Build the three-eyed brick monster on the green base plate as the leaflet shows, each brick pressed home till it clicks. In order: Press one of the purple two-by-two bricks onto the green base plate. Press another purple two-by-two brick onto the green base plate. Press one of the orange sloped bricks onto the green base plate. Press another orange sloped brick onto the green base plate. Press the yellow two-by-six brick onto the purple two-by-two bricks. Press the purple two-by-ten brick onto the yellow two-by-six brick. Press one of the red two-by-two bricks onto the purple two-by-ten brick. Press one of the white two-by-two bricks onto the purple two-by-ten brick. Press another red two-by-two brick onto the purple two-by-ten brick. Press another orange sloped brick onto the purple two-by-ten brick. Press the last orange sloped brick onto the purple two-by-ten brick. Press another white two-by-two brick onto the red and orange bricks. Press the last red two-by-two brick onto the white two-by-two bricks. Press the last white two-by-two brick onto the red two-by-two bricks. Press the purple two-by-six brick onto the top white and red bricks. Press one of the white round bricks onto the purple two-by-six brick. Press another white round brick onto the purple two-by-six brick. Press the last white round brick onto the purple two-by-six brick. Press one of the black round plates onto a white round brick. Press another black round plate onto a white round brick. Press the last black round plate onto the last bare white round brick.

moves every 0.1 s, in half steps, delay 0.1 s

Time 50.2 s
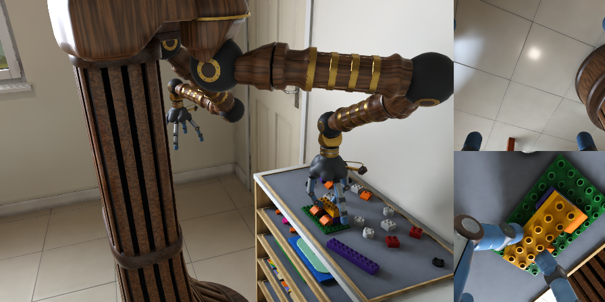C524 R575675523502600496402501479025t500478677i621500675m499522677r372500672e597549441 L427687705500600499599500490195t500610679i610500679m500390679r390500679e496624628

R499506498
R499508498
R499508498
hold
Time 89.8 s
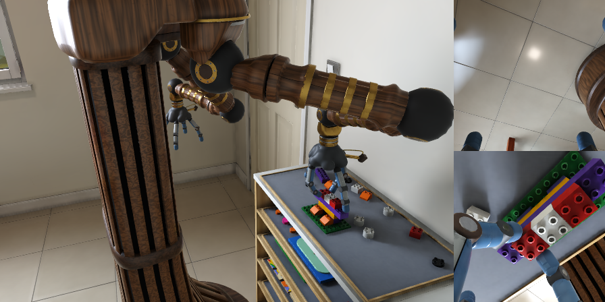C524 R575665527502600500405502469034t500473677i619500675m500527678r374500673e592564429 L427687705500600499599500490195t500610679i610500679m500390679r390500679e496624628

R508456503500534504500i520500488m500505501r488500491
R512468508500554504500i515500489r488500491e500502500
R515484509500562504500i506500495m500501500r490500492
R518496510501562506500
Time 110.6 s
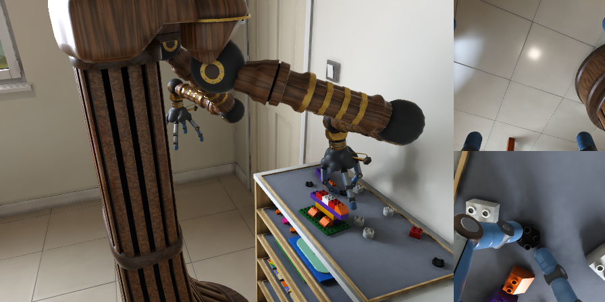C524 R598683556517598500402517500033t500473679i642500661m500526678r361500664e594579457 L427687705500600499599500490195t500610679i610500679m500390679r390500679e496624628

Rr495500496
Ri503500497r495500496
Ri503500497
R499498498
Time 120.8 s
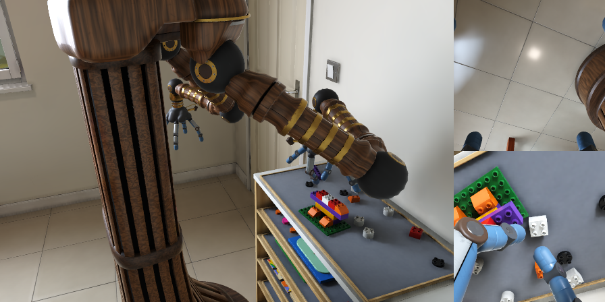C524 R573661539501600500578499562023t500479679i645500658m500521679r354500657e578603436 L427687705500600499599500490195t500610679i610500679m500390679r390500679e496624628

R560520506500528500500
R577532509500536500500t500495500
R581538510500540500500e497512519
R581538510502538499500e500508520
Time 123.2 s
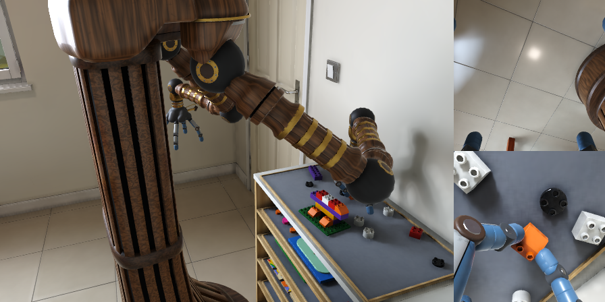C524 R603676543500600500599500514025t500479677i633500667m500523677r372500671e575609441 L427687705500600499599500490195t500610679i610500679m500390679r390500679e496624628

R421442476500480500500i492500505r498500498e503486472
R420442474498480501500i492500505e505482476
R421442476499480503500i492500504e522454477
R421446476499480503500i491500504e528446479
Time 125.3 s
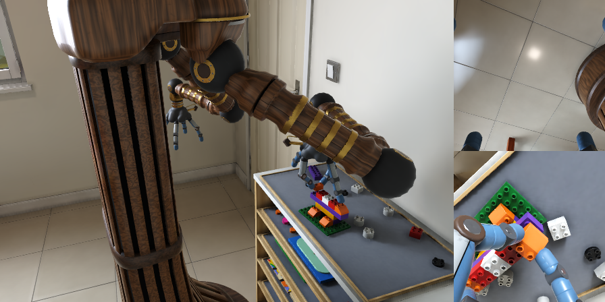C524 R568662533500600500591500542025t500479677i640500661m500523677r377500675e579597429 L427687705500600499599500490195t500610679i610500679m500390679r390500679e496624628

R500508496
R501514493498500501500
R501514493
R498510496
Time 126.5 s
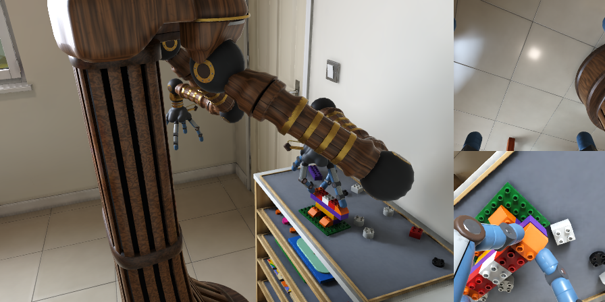C524 R568666532500600499591501542025t500479677i640500661m500523677r367499668e578599429 L427687705500600499599500490195t500610679i610500679m500390679r390500679e496624628

R499516498
R498516496
R498514496
hold
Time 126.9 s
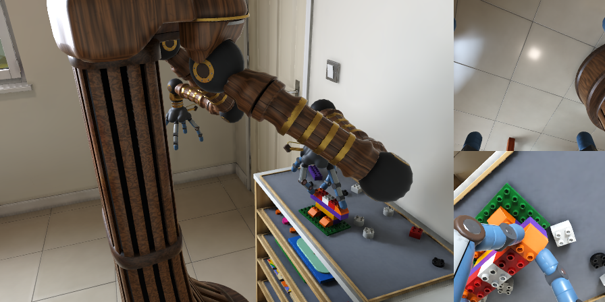C524 R568667532500600499591500542024t500479677i640500661m500523677r366499667e578599429 L427687705500600499599500490195t500610679i610500679m500390679r390500679e496624628

hold
R499508498t500513493m500480489r498501499
R499502498t500501500m500499500r499500500
R499500498t500499500m500501500
Rt500499500m500501500r501500501
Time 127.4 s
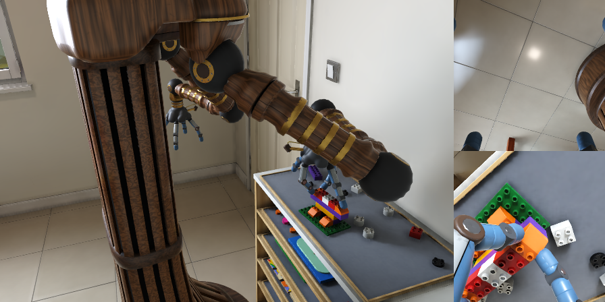C524 R568667532500600499591500542026t500478677i640500661m500523677r365500667e578599429 L427687705500600499599500490195t500610679i610500679m500390679r390500679e496624628

Rt500499499m500501499r501500501
R497496497t500498499m500502499
R499474498t500493500i502500499m500506500r495500496
R506454504500498500500t500493501i504500498m500508501r493500495e519476509
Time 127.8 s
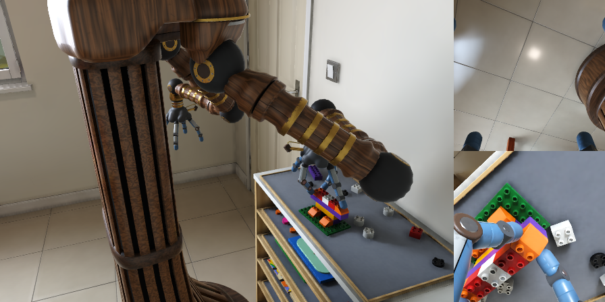C524 R568667532500600499591501542031t500475677i640500661m500526677r366499668e578599429 L427687705500600499599500490195t500610679i610500679m500390679r390500679e496624628

R534454522502492499500m500505502r490501492e528468523
R565468537500486500500i503500499r492501493e532466538
R578496546500484500500t500499501i501500500r494501495e529474546
R580520547500482500500i501500500r497500497e523484547
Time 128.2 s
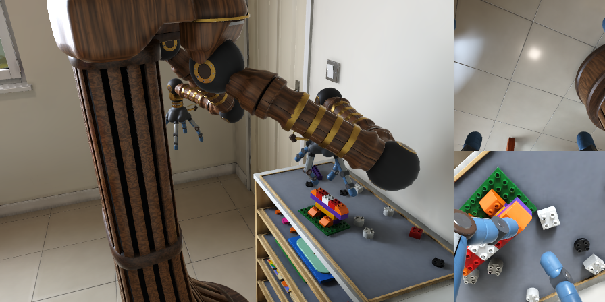C524 R578658538500600499587501549044t500469678i646500658m500532679r357500660e585592436 L427687705500600499599500490195t500610679i610500679m500390679r390500679e496624628

R578534546502482499500r496500496e517492547
R578538546502484499500r497500497e515494548
R577540544501484497500r496500496e515494553
R577540544503484497500e513494553
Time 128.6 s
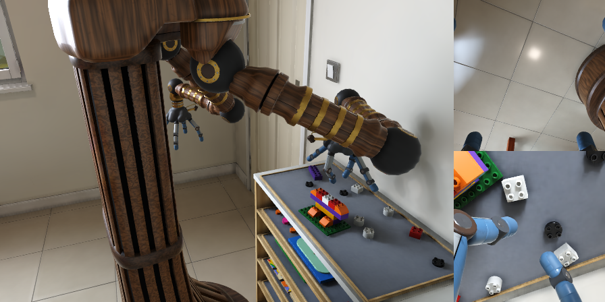C524 R596666549499600499580502560044t500468679i646500658m500532679r357500660e588590447 L427687705500600499599500490195t500610679i610500679m500390679r390500679e496624628

R573538542503484497500
R565534537503486497500
R547530527504490498500
R529526516502494499500
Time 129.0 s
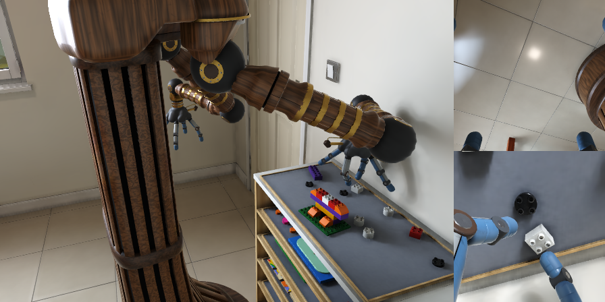C524 R611674559499600499573501569044t500468679i646500658m500532679r357500660e590590458 L427687705500600499599500490195t500610679i610500679m500390679r390500679e496624628

R513514505
hold
R498500496501500497500
R498500496
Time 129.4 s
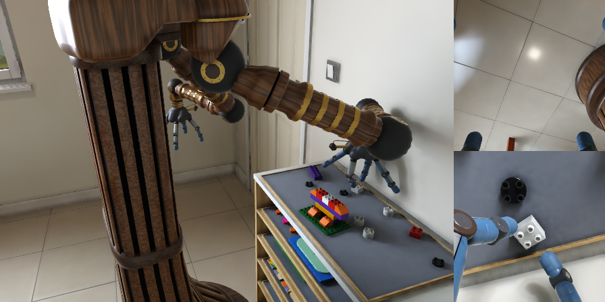C524 R614677560499600500571501570044t500468679i646500658m500532679r357500660e590590460 L427687705500600499599500490195t500610679i610500679m500390679r390500679e496624628

hold
hold
R500498496
hold
hold
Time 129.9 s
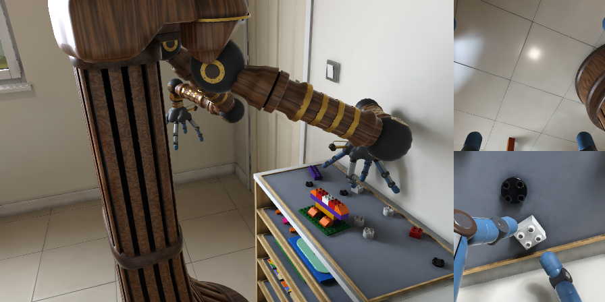C524 R614677560500600500571500570044t500468679i646500658m500532679r357500660e590590459 L427687705500600499599500490195t500610679i610500679m500390679r390500679e496624628

hold
R499520498t500506500m500494500r497500497
R499538498500498500500t500511500m500489500e494512511
R497530499t500507497i499500501m500490496r498500498
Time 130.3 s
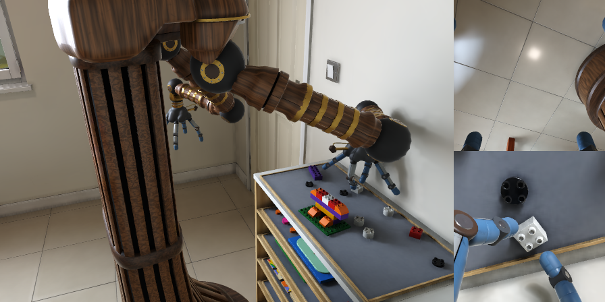C524 R614681560500600500571501571035t500473679i646500658m500528679r357500661e589592460 L427687705500600499599500490195t500610679i610500679m500390679r390500679e496624628

R499510498t500501500i500500499m500498500r497500497
Rt500506497i499500500m500492496
Rt500517492i497500503m500478489r499500499
Rt500527485i496500504m500464477r503500502
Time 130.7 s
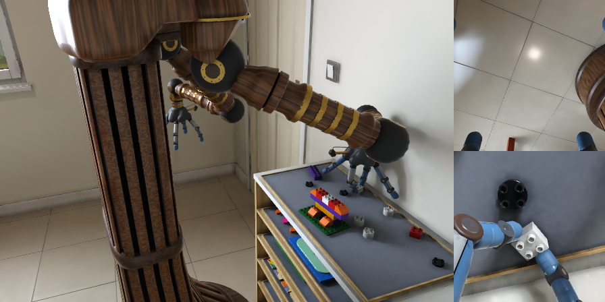C524 R614683560500600500571500571028t500476678i642500661m500524678r359500662e589592461 L427687705500600499599500490195t500610679i610500679m500390679r390500679e496624628

R498494496t500527483i494500505m500462474r506500505
R492478493i492500506r507500505
R482460484502504499500i493500505m499462474r505500503
R459454463500508500500i494500504r504500503
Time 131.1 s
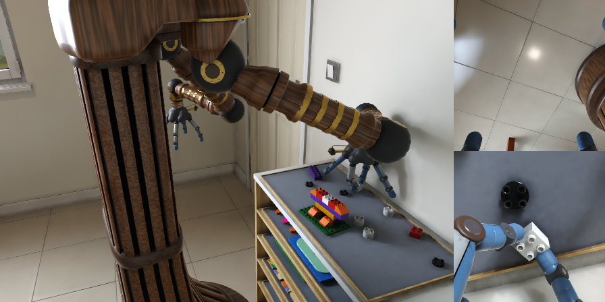C524 R612678559500600500572500570025t500479678i633500668m501523678r368500669e589591457 L427687705500600499599500490195t500610679i610500679m500390679r390500679e496624628

R439454446500510500500i494500504r506500504e495494441
R431454439500512500500i494500504r507500504e493494435
R429454440498514501500i495500503r503500502e490498439
R430456442499514503500r502500501e487500442
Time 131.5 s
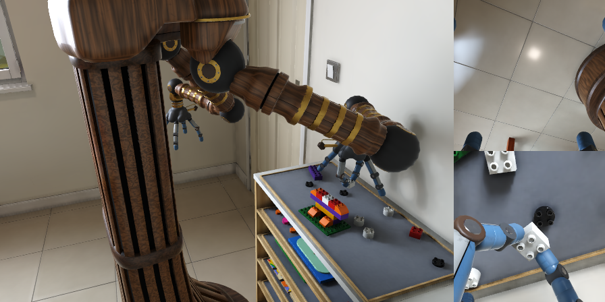C524 R600669548501600501577499564025t500478678i627500672m501523678r374500673e588590446 L427687705500600499599500490195t500610679i610500679m500390679r390500679e496624628

R432456441499514503500i498500501m498463474r503500501e484500444
R431456439499514503500i498500501r502500501e483500446
R429458440499514503500i497500501r503500501e482500449
R430470442497512503500r504500502e479506453
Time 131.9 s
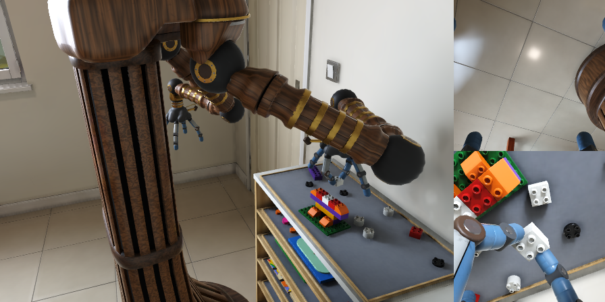C524 R583659534501600501584498554025t500478678i624500674m501523678r376500674e583591429 L427687705500600499599500490195t500610679i610500679m500390679r390500679e496624628

R436486445496512502500i497500501r504500502e477510458
R453506460498508501500i496500502r504500502e480512470
R472516477499504503500i495500502r503500501
R487514491499502503500
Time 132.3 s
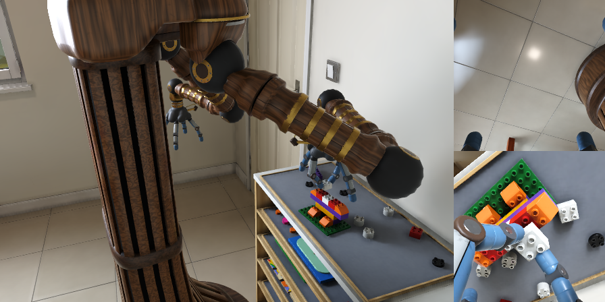C524 R573658525501600501587499549025t500478678i620500675m501523678r381500676e579592421 L427687705500600499599500490195t500610679i610500679m500390679r390500679e496624628

Ri496500501r503500501
hold
hold
R498502496498498501500
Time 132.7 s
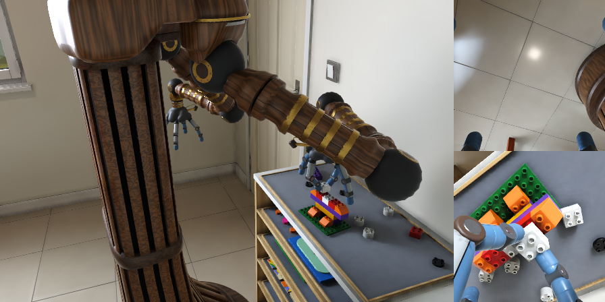C524 R572659525500600500587500549025t500478678i615500677m501523678r384500677e578594421 L427687705500600499599500490195t500610679i610500679m500390679r390500679e496624628

R498506495
R498506496500498500500
R499504498
R499504498
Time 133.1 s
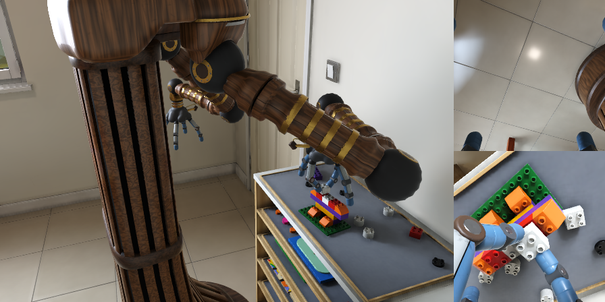C524 R572661524500600500587500550025t500478678i615500677m501523678r384500677e577594421 L427687705500600499599500490195t500610679i610500679m500390679r390500679e496624628

R499506498
R499508498
R499510498
R499514498
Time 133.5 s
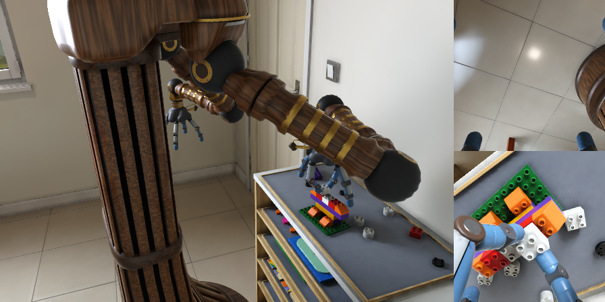C524 R572662525500600500587500550025t500479677i615500677m500523677r384500677e577594421 L427687705500600499599500490195t500610679i610500679m500390679r390500679e496624628

R499518498
hold
hold
R498506496t500520488m500470482
R498500496t500507497m500489495
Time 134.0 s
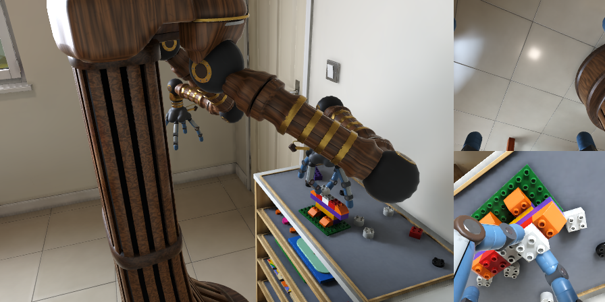C524 R572662525500600500587500550024t500479677i615500677m500523677r384500677e577595421 L427687705500600499599500490195t500610679i610500679m500390679r390500679e496624628

Rt500499500m499500500
R499500498t500499500m500501500
Rt500498499m500501499
R498496496t500498499m500501499
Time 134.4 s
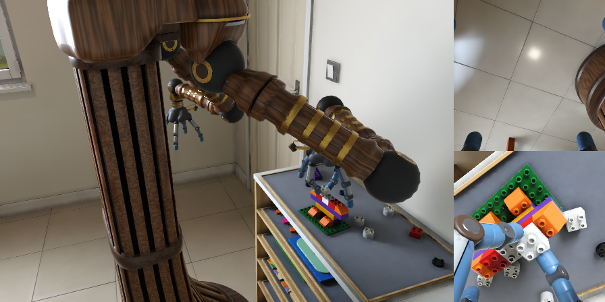C524 R572662525500600500587500550029t500477678i615500677m500525678r384500677e577595421 L427687705500600499599500490195t500610679i610500679m500390679r390500679e496624628

R502474495501500497500t500494500i507500497m500505500r493500497
R509454491503498497500t500493501i516500492m500507501r483500491
R537460479503496497500i522500488m500506501r477500486e505466476
R563478465501494497500t500497501i520500488r481500487e501462462
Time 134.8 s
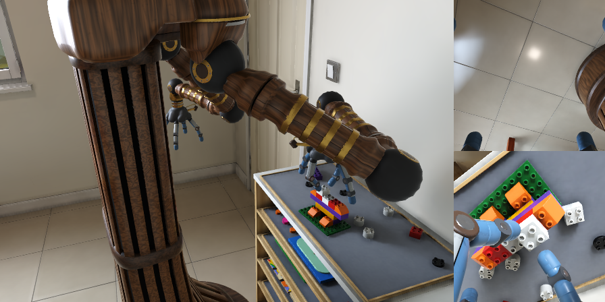C524 R573657524501600501586499550038t500471678i621500674m500529678r377500674e577592419 L427687705500600499599500490195t500610679i610500679m500390679r390500679e496624628

R579500456501494497500i515500489r487500490e490474458
R582518454503494497500i509500492r492500493e484484459
R582526454503494497500i506500495r495500496e483486462
R581528455503494497500r497500497e484490470
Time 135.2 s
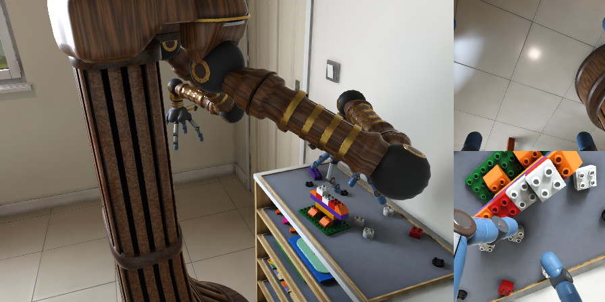C524 R590656515503600502584496554044t500468679i642500661m500532678r358500660e576586410 L427687705500600499599500490195t500610679i610500679m500390679r390500679e496624628

R579528456502492495500e486492473
R581530455502492495500r499500499e488494479
R581530457504494494500e491494484
R580530458504494494500
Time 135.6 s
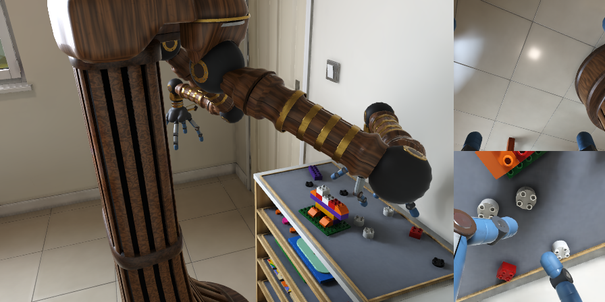C524 R608663506505600504580494559045t500468679i646500658m500532678r355500658e572584404 L427687705500600499599500490195t500610679i610500679m500390679r390500679e496624628

R579530456503494497500
R580528458503494497500
R576528459502494495500
R569528463501494497500
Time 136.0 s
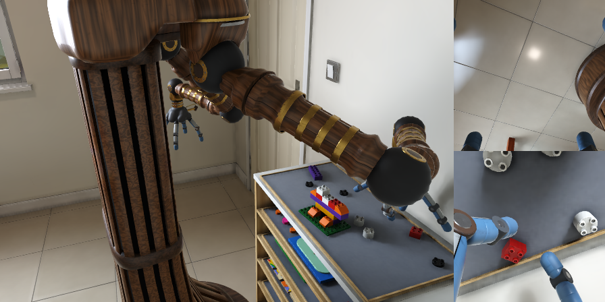C524 R626670496507600506577491563045t500468679i646500658m500532678r354500657e571584402 L427687705500600499599500490195t500610679i610500679m500390679r390500679e496624628

R549526473e509498511
R528524485e508502512
R510514493498500496500
hold
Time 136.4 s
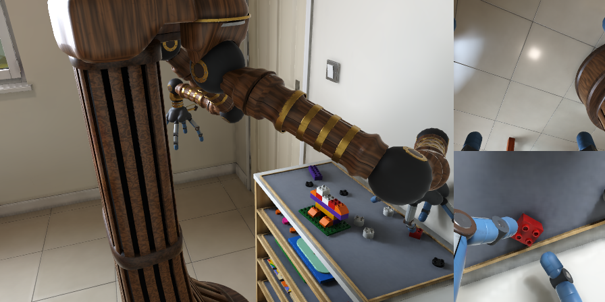C524 R638677490507600507575490565045t500468679i646500658m500532678r354500657e572585404 L427687705500600499599500490195t500610679i610500679m500390679r390500679e496624628

hold
hold
hold
hold
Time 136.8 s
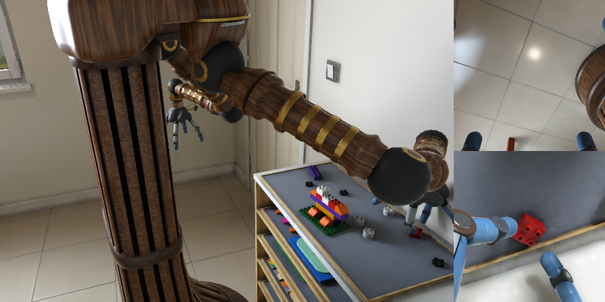C524 R638677490508599507575490565045t500468679i646500658m500532678r354500657e572584404 L427687705500600499599500490195t500610679i610500679m500390679r390500679e496624628

R498498501
R497498503
hold
hold
hold
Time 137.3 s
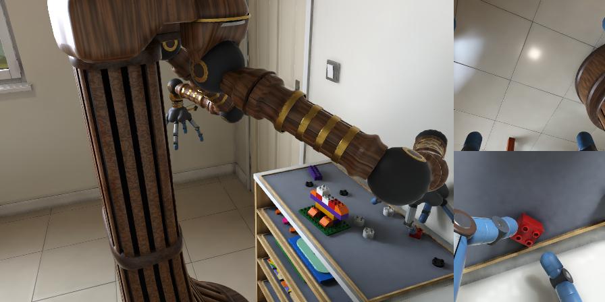C524 R638677491508599506575490565045t500468679i646500658m500532678r354500657e572585404 L427687705500600499599500490195t500610679i610500679m500390679r390500679e496624628

R497520497500498500500t500505500m500495500
R496538495500496500500t500511500m500490500
R497530497m500489500
R497510499t500506497i499500501m500490496r502500502
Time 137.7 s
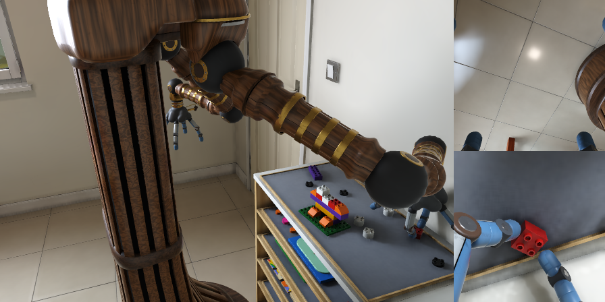C524 R638683490508599507574490567030t500477679i646500658m500526679r354500657e571587405 L427687705500600499599500490195t500610679i610500679m500390679r390500679e496624628

Rt500515491i496500504m500477487r506500505
R497498499t500524484i492500507m499465475r508500506
Rt500526483i491500507m500465475r508500506
R497494499i492500506m500465476r508500506
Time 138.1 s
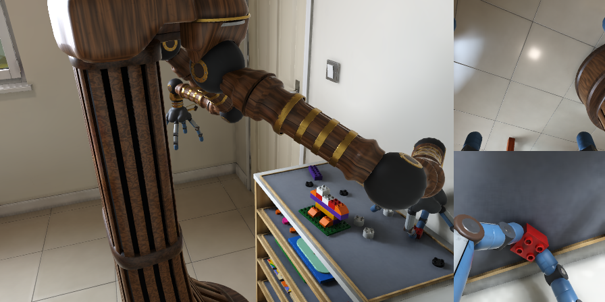C524 R638683490508599507574490567025t500477677i639500664m499522676r361500663e571588405 L427687705500600499599500490195t500610679i610500679m500390679r390500679e496624628

R490478502500502500500i492500506m501466477r508500506
R475460509500504500500i492500505r508500505
R448454521499508503500i492500505m502466477r508500505e501488493
R424458532497512503500i493500504r508500505e503490497
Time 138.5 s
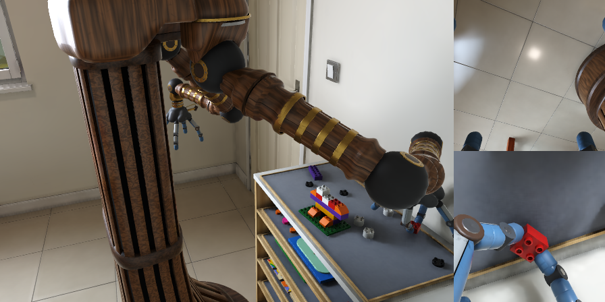C524 R632676492507600506576490564025t500478677i629500671m499522677r371500669e570586402 L427687704500600499599500490195t500610679i610500679m500390679r390500679e496624628

R415460536497514503500i493500504r508500505e502496499
R413458537498514505500i493500504r508500505e504498505
R412458538498514505500i494500503r509500504
R412460538498514505500
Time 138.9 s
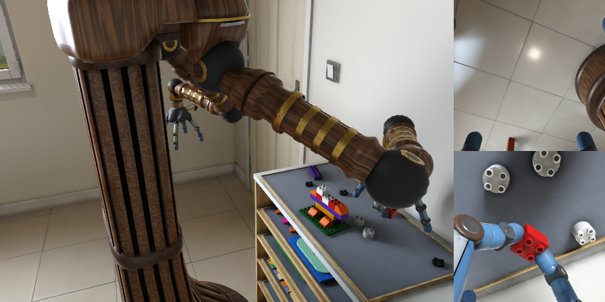C524 R613667501506600504583493555024t500478677i621500675m500522676r380500675e570585402 L427687705500600499599500490195t500610679i610500679m500390679r390500679e496624628

R412460538498516505500i497500501m500467478
R413460537498516505500i496500501r501500501e514504522
R412466538498514505500
R410474538496514506500
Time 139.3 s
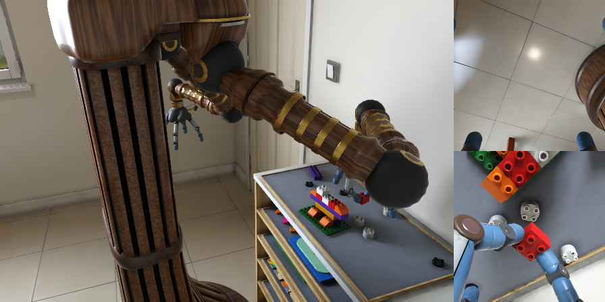C524 R597659508504600502588495546025t500478677i617500676m502523677r384500677e571586404 L427687705500600499599500490195t500610679i610500679m500390679r390500679e496624628

R412484538499514507500i499500501m498465477
R421496533498512505500
R443510524498508505500
R466518513499506503500
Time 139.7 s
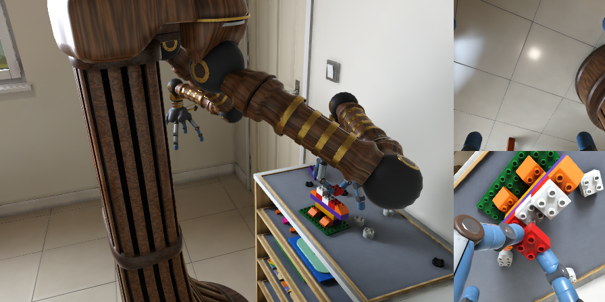C524 R578657515501600500593499537025t500478677i616500677m502523677r384500677e573592411 L427687705500600499599500490195t500610679i610500679m500390679r390500679e496624628

R485514505t500524485m497465476
hold
hold
hold
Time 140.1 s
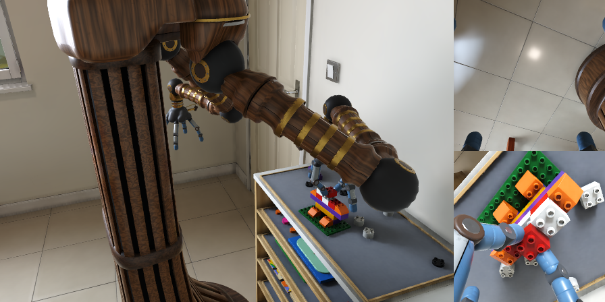C524 R576660517500600500593500536025t500478677i615500677m501523677r384500677e572595413 L427687705500600499599500490195t500610679i610500679m500390679r390500679e496624628

hold
hold
R498498496
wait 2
R499500498
hold
R499500498500498500500
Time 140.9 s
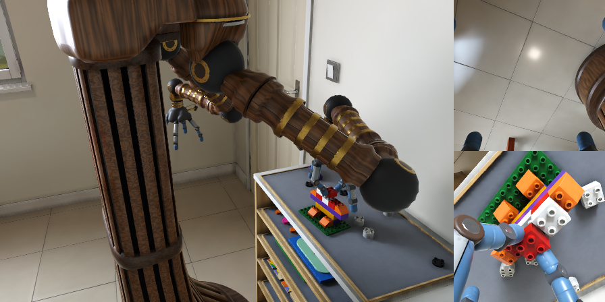C524 R576660516500600500593500536025t500478677i615500677m501523677r384500677e572595412 L427687705500600499599500490195t500610679i610500679m500390679r390500679e496624628

R496500502496488502500
R495502504493480503500
R497504503495486502500
R498504501e511490510
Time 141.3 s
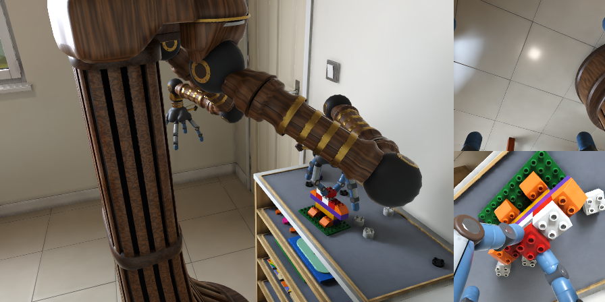C524 R575660517499600496590503544025t500478677i615500677m501523677r384500677e575593415 L427687705500600499599500490195t500610679i610500679m500390679r390500679e496624628

R497502499e506494508
R497500499500500500500
R499500498
R499502498
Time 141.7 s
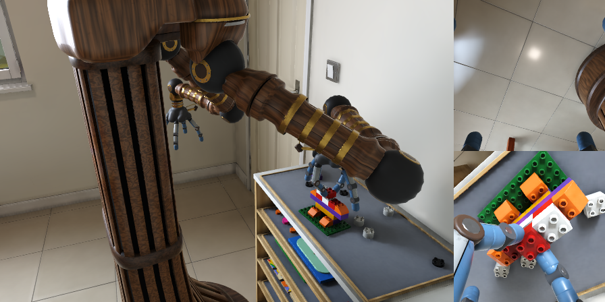C524 R575661517499600496589503545025t500478677i615500677m501523677r384500677e576592416 L427687705500600499599500490195t500610679i610500679m500390679r390500679e496624628

R499504498
R499504498m497464475
R497506499
R497510499
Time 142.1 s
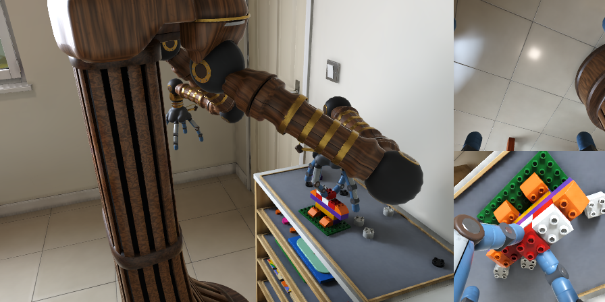C524 R575662517499600496589503545025t500478677i615500677m501523677r384500677e576592416 L427687705500600499599500490195t500610679i610500679m500390679r390500679e496624628

R499514498
R499518498
hold
Rm499465476
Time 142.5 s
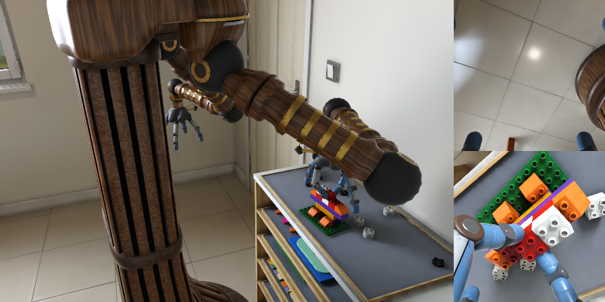C524 R575663517499600496589503545024t500479677i615500677m501523677r384500677e575593416 L427687705500600499599500490195t500610679i610500679m500390679r390500679e496624628

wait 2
R499506498t500513493m499481489
R499502498t500501500m500499500
R499500498t500499500m500501500
Rt500499500m500501500
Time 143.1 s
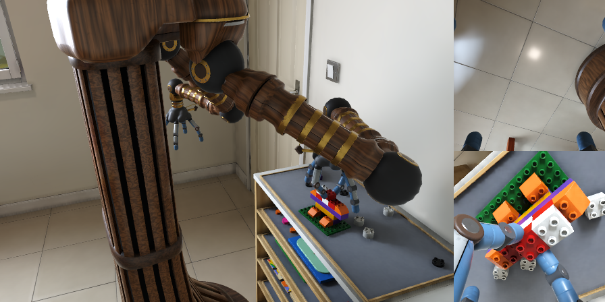C524 R575662517498600496589503545027t500477677i615500677m501524677r384500677e575593416 L427687705500600499599500490195t500610679i610500679m500390679r390500679e496624628

Rt500499499m500501499
R497496499t500498499m500502499
R498474501500494500500t500494500i513500493m499506500r488500493
R499454507502486499500t500493501i517500491m499507501r481500489
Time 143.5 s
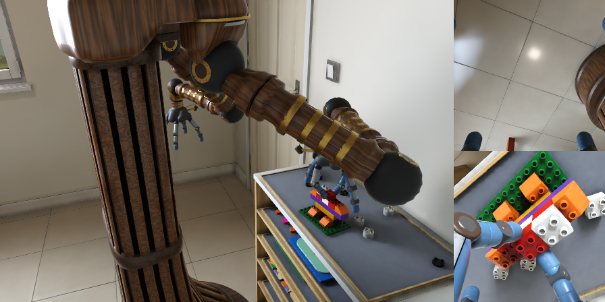C524 R575662517498600496589503545032t500475677i616500677m501526677r384500677e575593416 L427687705500600499599500490195t500610679i610500679m500390679r390500679e496624628

R501454522502466499500t500495502i517500490m499505502r480500488
R504466533502446499500i516500489r481500487
R505482541500438500500t500499501i514500489m500501501e540458541
R505494541503438501500i511500491r492500493e535462544
